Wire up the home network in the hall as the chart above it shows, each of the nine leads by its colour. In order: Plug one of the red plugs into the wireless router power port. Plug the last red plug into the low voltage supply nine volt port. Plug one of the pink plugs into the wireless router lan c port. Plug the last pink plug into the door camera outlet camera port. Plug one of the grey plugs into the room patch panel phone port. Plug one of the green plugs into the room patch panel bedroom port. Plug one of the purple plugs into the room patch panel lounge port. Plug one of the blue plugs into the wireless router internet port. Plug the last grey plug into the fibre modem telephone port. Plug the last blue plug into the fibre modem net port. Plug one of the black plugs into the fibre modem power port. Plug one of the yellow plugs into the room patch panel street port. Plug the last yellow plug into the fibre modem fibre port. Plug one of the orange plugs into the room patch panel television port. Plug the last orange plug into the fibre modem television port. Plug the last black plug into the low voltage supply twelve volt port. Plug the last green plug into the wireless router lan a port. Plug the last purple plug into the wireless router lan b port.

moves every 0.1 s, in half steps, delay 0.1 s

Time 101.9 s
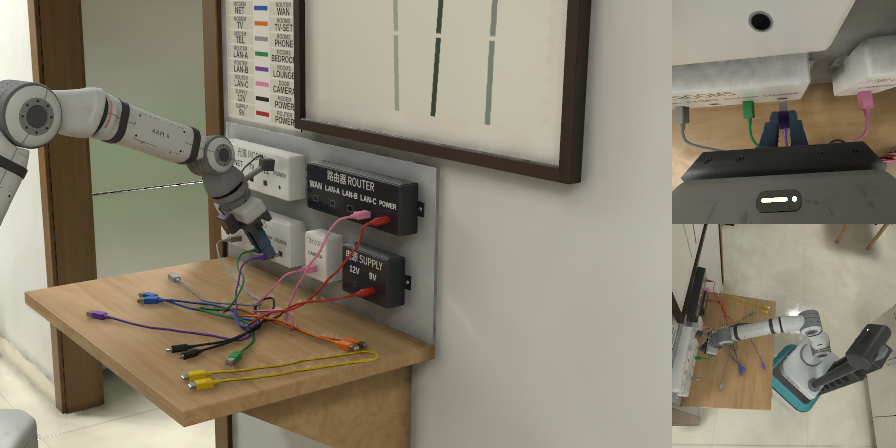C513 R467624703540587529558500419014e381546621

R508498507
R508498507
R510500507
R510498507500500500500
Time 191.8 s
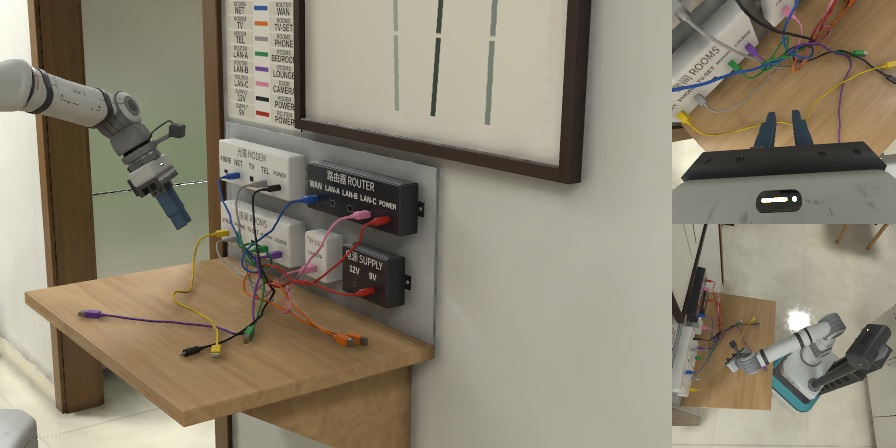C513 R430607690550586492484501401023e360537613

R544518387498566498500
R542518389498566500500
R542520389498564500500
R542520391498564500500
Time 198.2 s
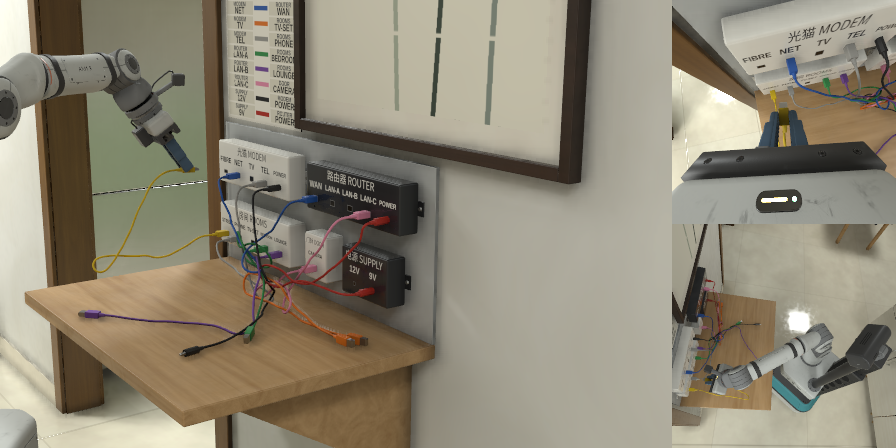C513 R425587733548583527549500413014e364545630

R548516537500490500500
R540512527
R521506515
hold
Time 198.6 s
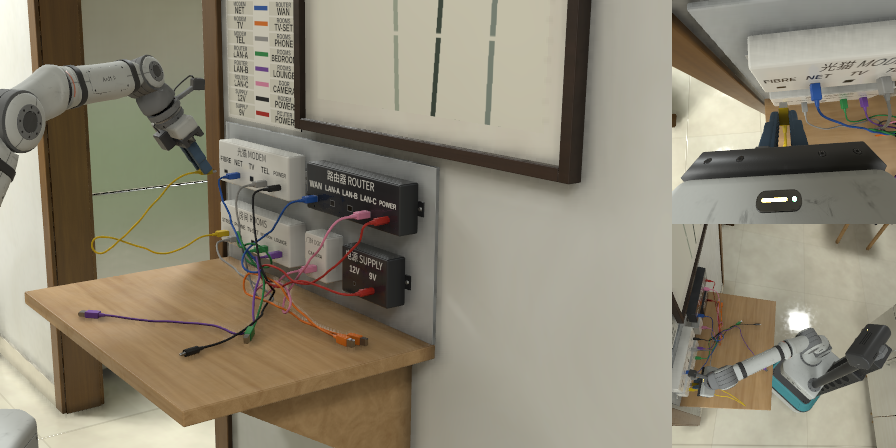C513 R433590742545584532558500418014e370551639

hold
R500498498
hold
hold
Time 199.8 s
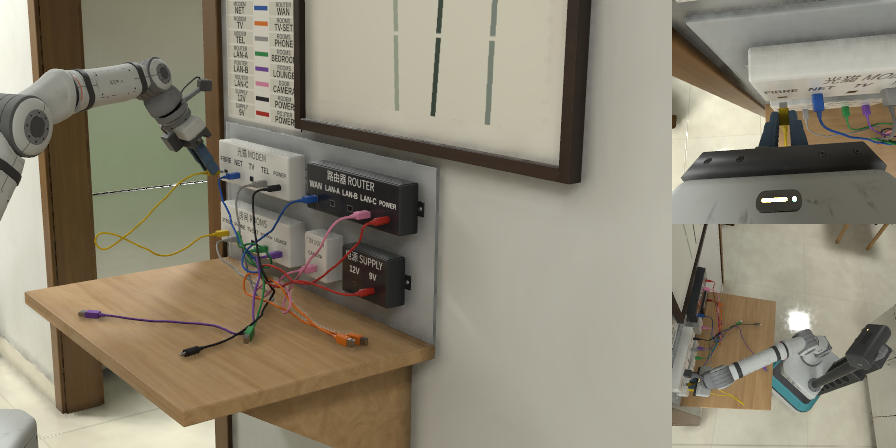C513 R436591745545583533559501419014e372553640

R508500507
R508498507
R508498507500500498500
R508500507
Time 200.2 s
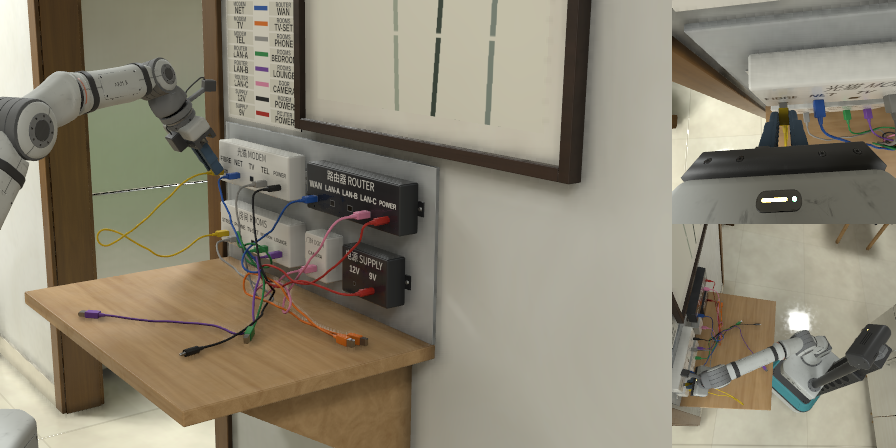C513 R437591746544583533559501419014e373554642

R510500507
R512500507
R514500507
R515500509
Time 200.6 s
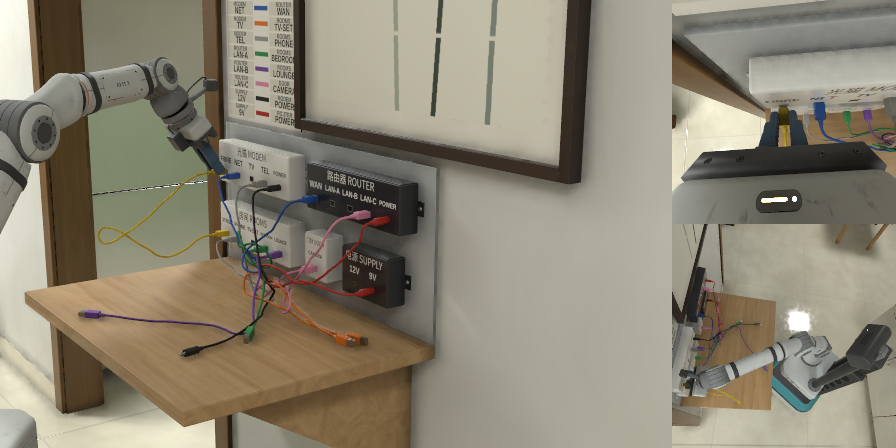C513 R438591746544583533559500420014e374556643

R517500511
R519500511
R515500511
R519500511
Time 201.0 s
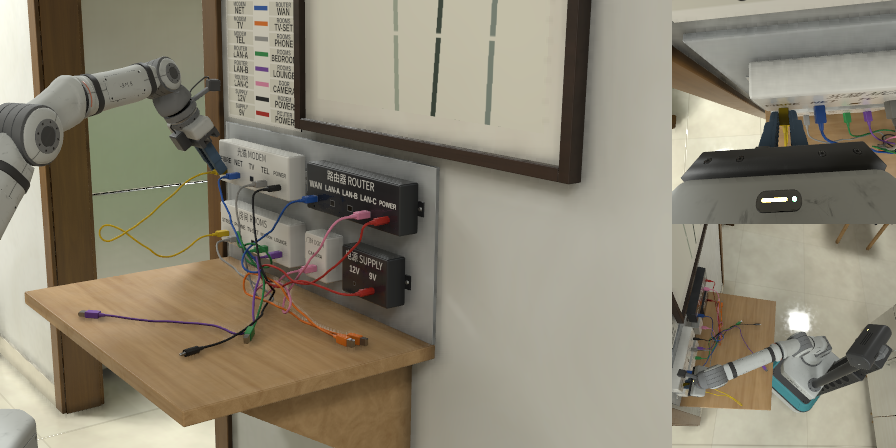C513 R439591747544584532559500419014e375557645

R523500514
R504504502500500500500
R504502502502500498500
hold
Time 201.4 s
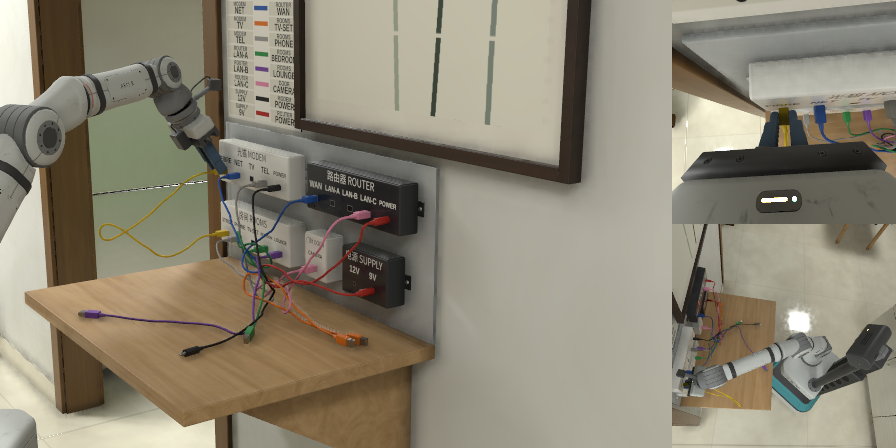C513 R439591747544584532559500419014e375558645

hold
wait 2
R502500500502500496500
R500500498
hold
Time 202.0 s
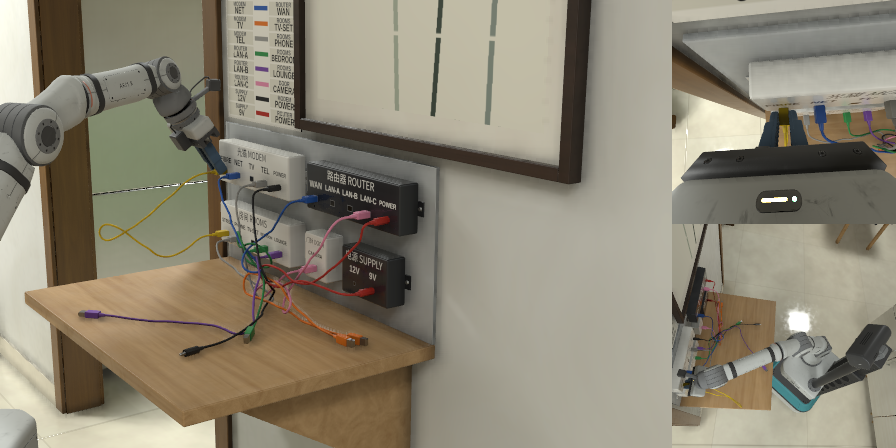C513 R439591747544583533559500419014e375557644

hold
R500498498500500500510
R500498498500500500509
hold
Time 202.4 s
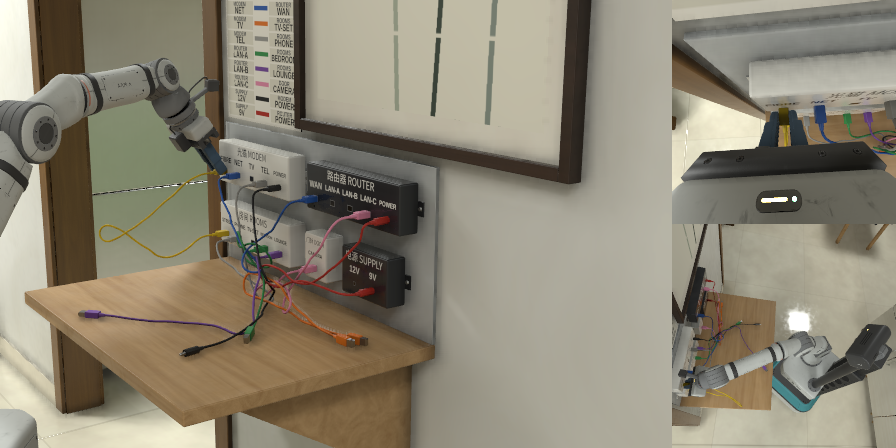C513 R439591747545583534559500419014e374556643

hold
hold
hold
R487484491500500500513
R473468480
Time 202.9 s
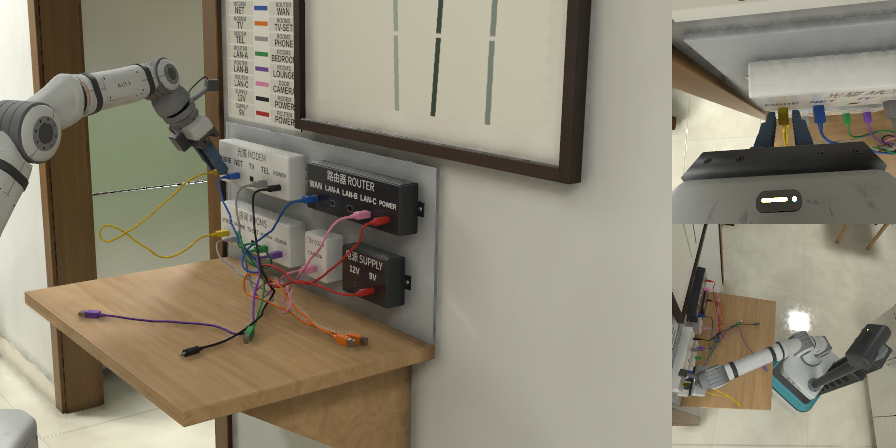C513 R439591747545583533559500419023e374556643

R466448466500504500500
R471446454500510500500
R495466429502518498500
R523492405502522496500
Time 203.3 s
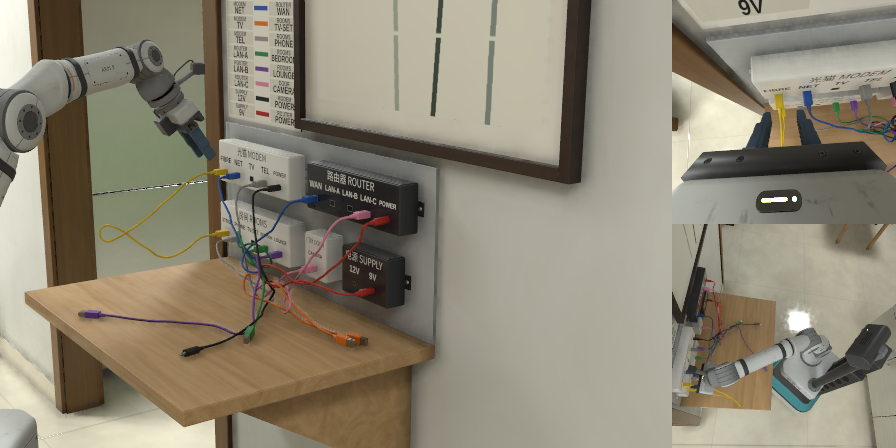C513 R433581739547582532555500417036e370550637

R541512393502524494500
R545520393502526494500
R543520393502526496500
R545520395500526496500
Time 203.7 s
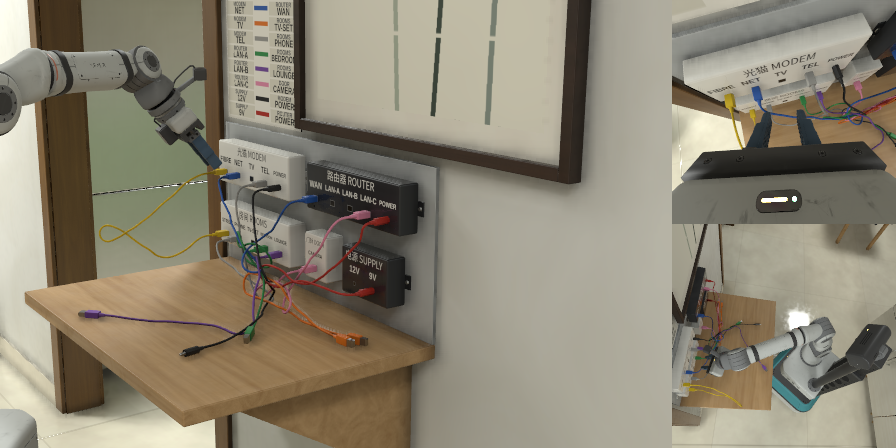C513 R441584717555580524540500408036e366542622

R545520395500526496500
R545524395500526494500
R545524393500526494500
R543526395500526496500
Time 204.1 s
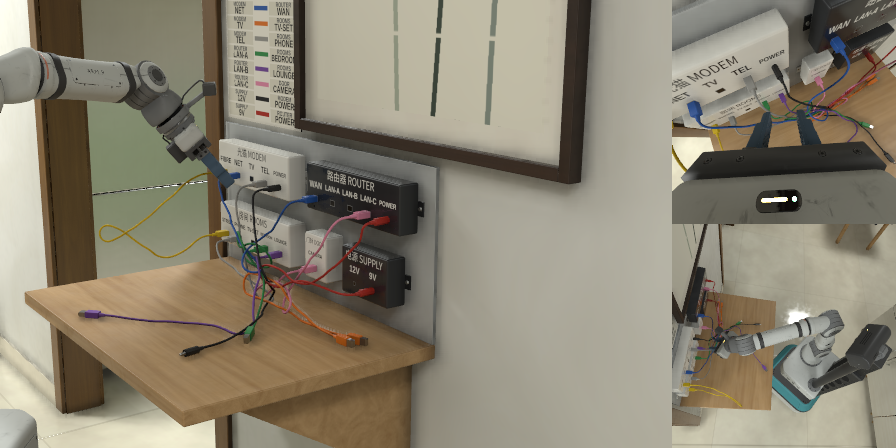C513 R451588695562577514522500403036e363537611

R543526395500526496500
R543526395500526494500
R543524393498526494500
R543526395498526494500
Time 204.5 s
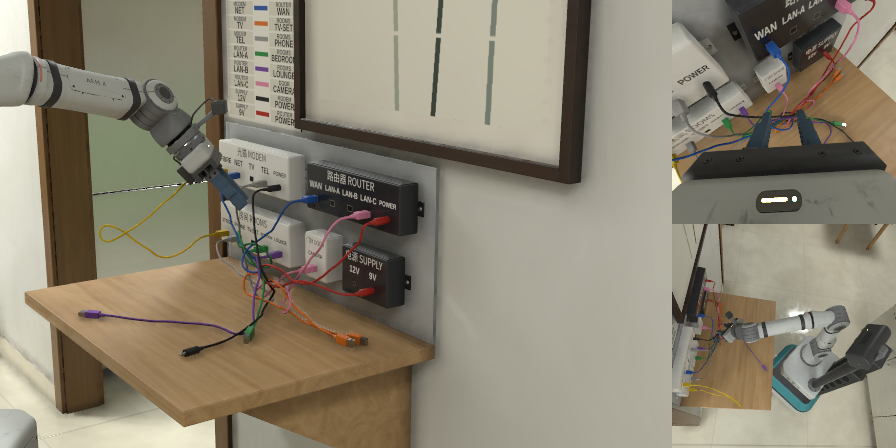C513 R460594673566575503504500400036e361535602

R543526395498526496500
R543526395498526496500
R543524393498526494500
R541524393498526494500
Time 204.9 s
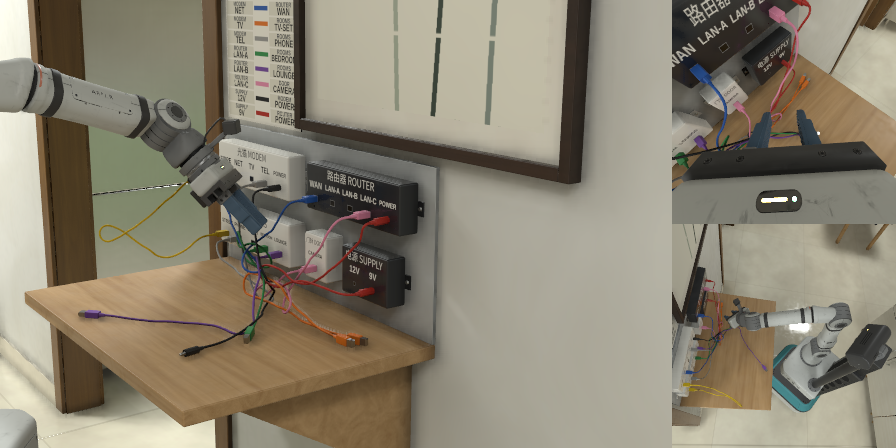C513 R469599651568573490486500401036e361534598

R541524393498526494500
R543526395498526496500
R543526395498526496500
R543526397498526494500
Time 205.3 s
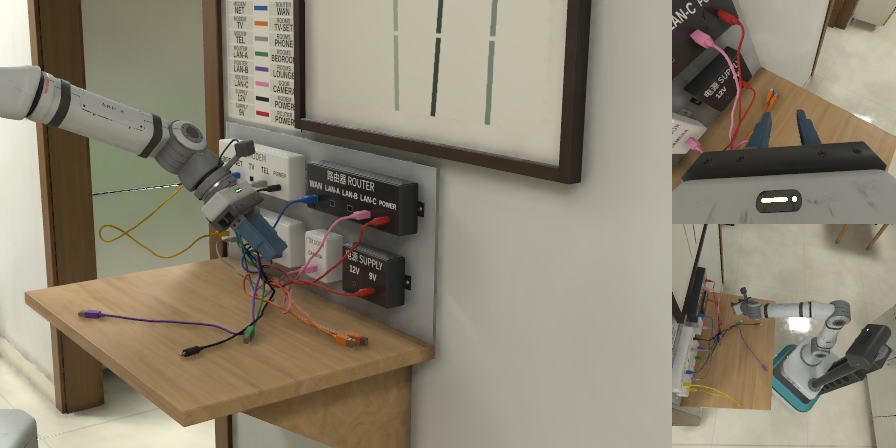C513 R478605629567570477468500405036e363534596

R545534407496526494500
R547546423496524496500
R547554457498518498500
R543558489498510498500
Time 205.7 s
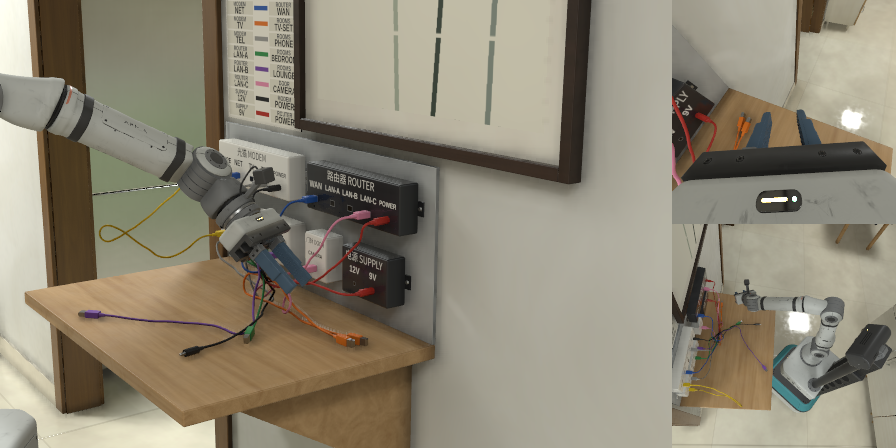C513 R488613611565568464452500412036e370536596

R537560515
R535558522
R529550522
R523540518
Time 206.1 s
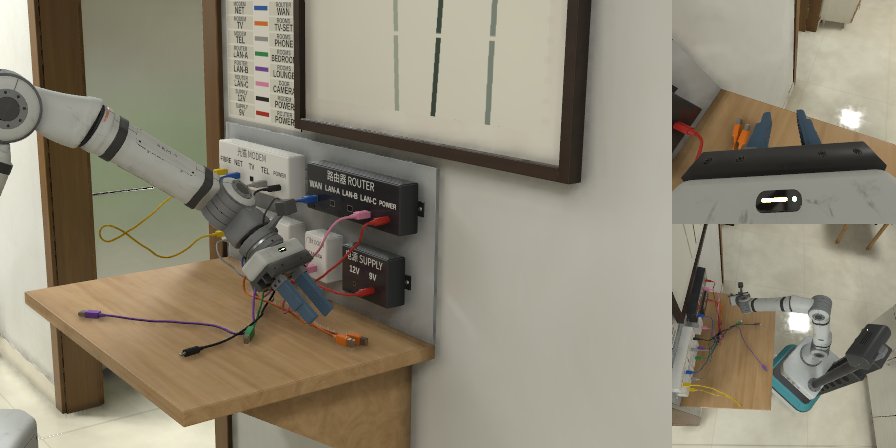C513 R495625613564567462449500414036e382540601

R513522509
hold
hold
hold
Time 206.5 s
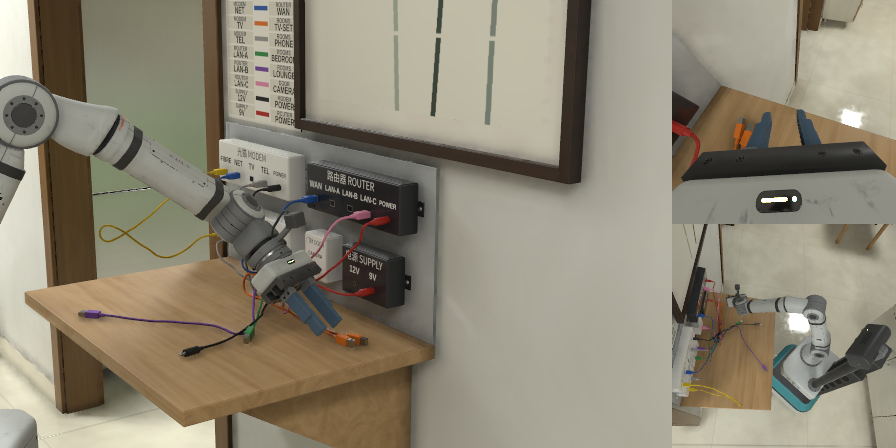C513 R498629615564567462449500414036e387543603

R516506507
R531512514
R543518519
R545516521
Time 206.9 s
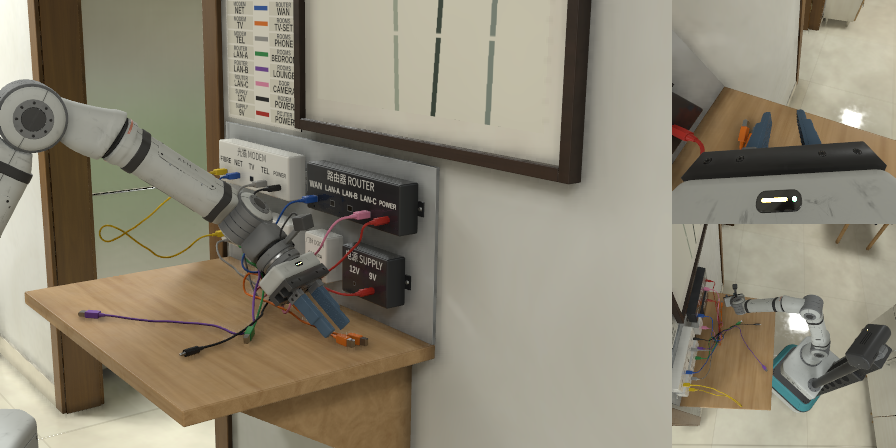C513 R502631617564567462449500414036e390544605

R543522519
R535528516502500500500
R521528509
R508524505
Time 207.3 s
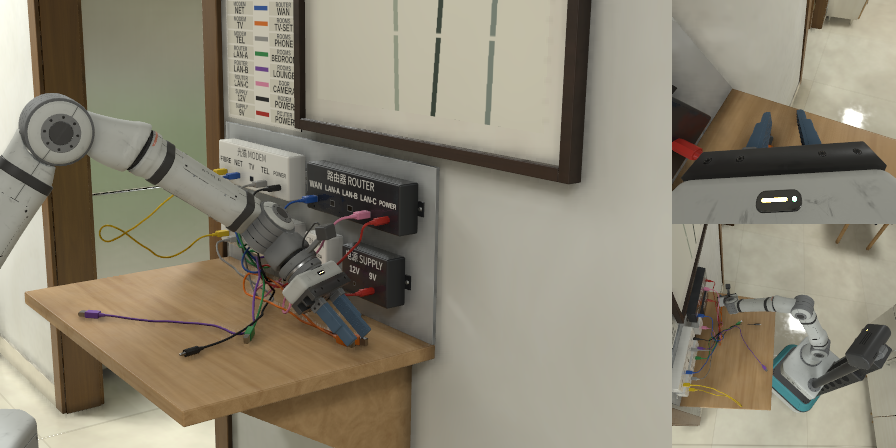C513 R510636620564567462449500414036e398550608

R497516508
R493508516
R491502521
R491500521
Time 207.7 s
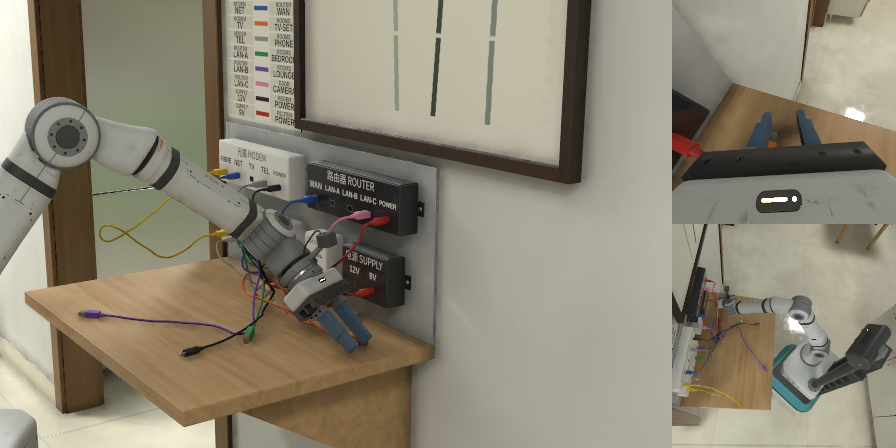C513 R510639622564567463449500414036e400551610

R487500521
R483500521
R477500520
R477502518
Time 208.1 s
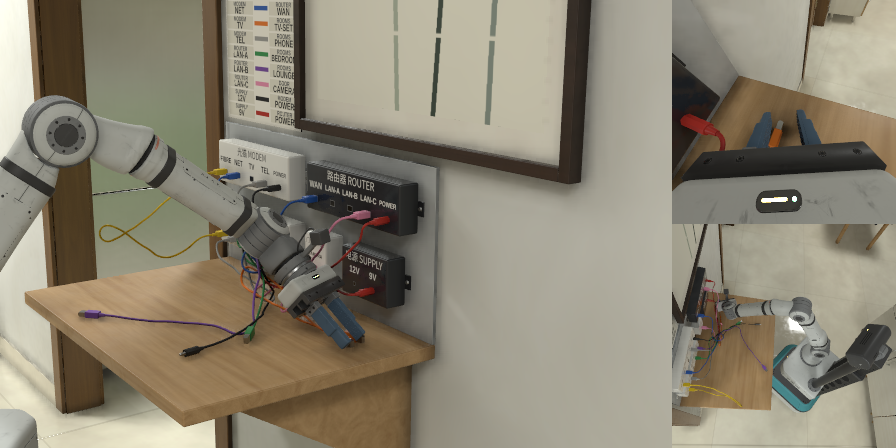C513 R507638627564567463449501414036e399551611

R479504517
R483502515
R487502509
R492502505
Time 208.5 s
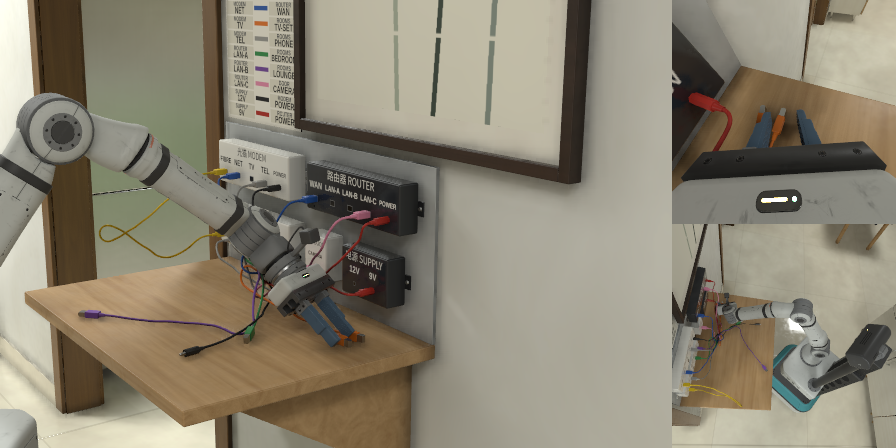C513 R503639630564567463449501414036e396550613

hold
hold
hold
hold
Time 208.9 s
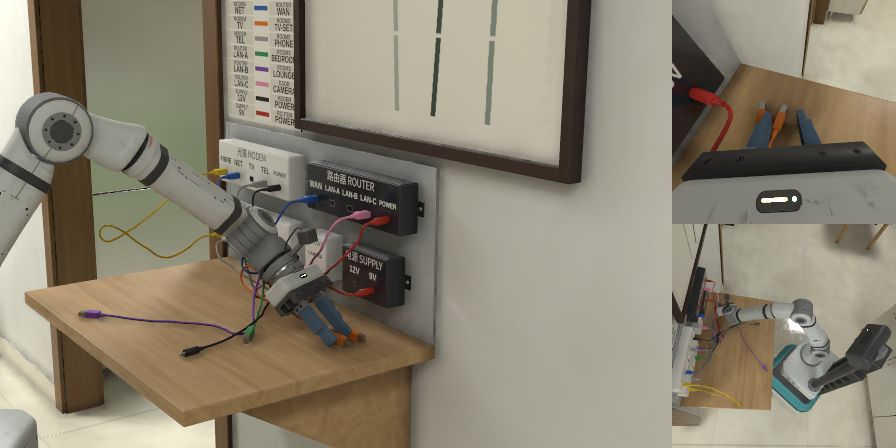C513 R502639630564567463449500414036e396550613

R496500504498508500500
R492500505498516500500
R489500507498518500500
R492500505500516500500
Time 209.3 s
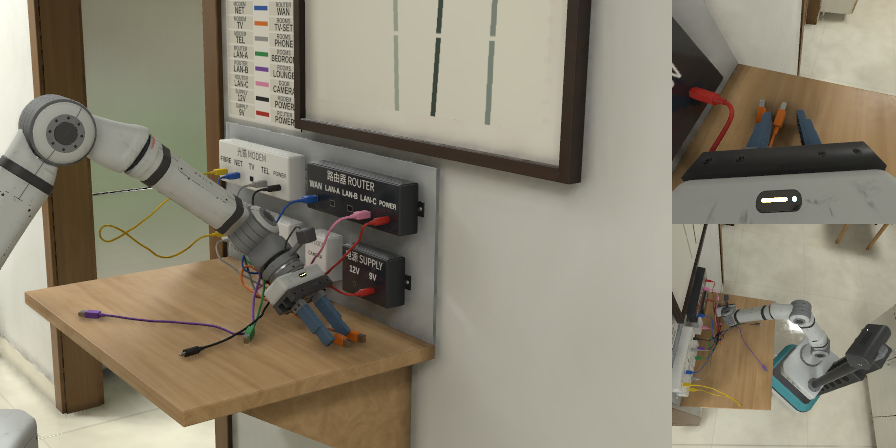C513 R501639631561567458443500418036e397551614

R494500504500510500500
R498500502
hold
hold
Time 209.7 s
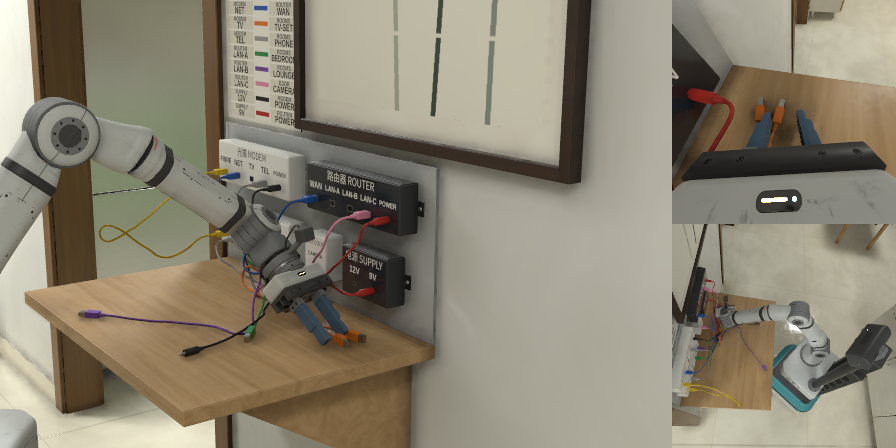C513 R500639632559567454439500421036e398552616

R500500500500500500464
hold
hold
hold
hold
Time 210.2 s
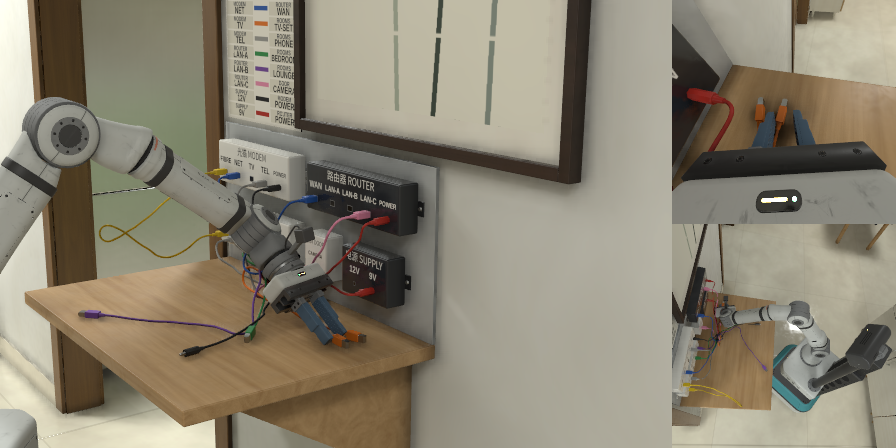C513 R500639632559567454439500421022e398552616

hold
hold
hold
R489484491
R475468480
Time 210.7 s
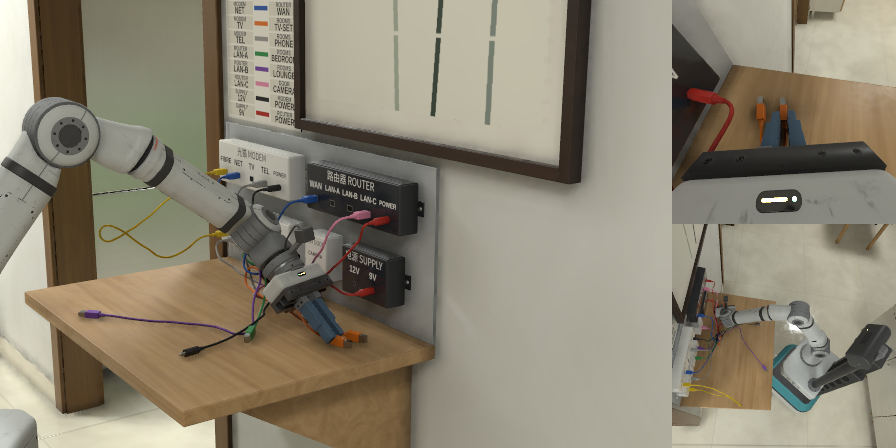C513 R500639632559567454439500421010e398552616

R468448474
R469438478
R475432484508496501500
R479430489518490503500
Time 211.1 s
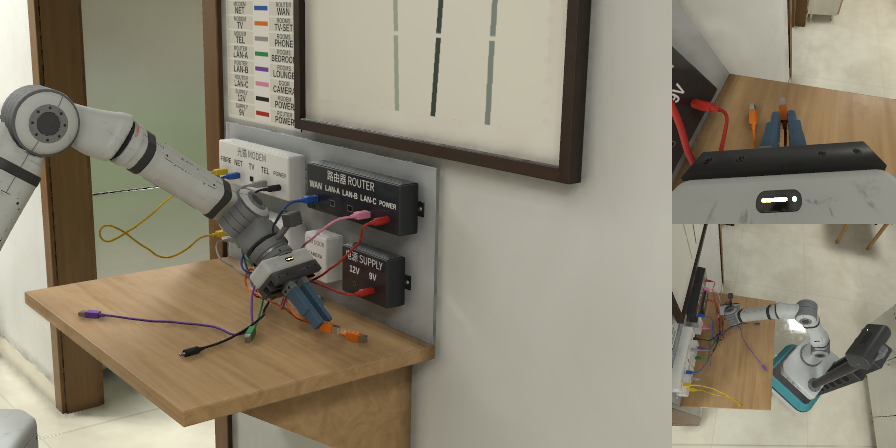C513 R494630627559567454439500421011e390546611

R480432493530482506500
R480434501537476509500
R469432512543472511500
R458430525547466513500
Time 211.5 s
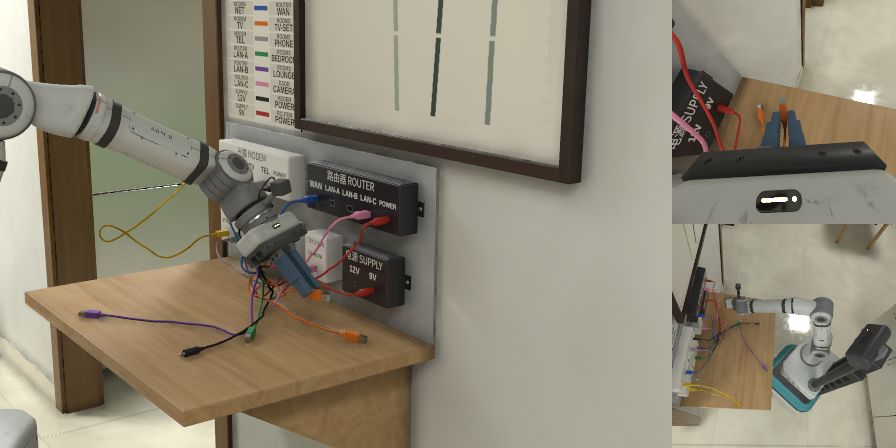C513 R490616626560576475448513416010e377539601

R440446550549460513500
R427466571551456514500
R420482589551454512500
R415488592549454511500
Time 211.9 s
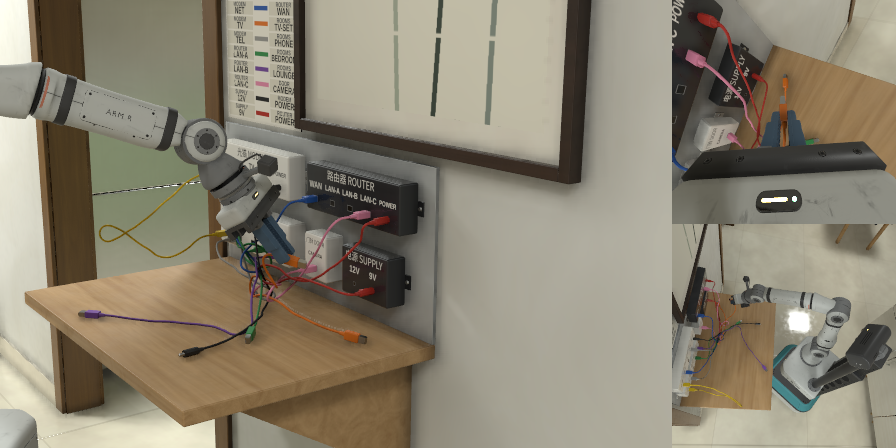C513 R478605635554583518469539414010e363534592

R413492596548454507500
R413492600548454505500
R417494603548460501500
R425496605548464499500
